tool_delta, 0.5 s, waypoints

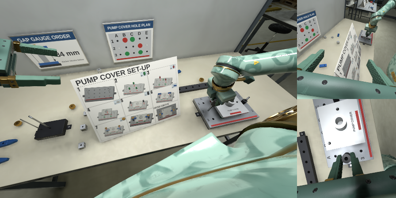R 316 428 305, 31 95 7, 21 1 -98, 21. L -261 192 257, 78 44 44, 45 9 -89, 110. Base. Camera 1391, 0 80 60, 100 0 0

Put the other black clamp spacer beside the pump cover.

R488500537500500500479 L500500500 B500500500
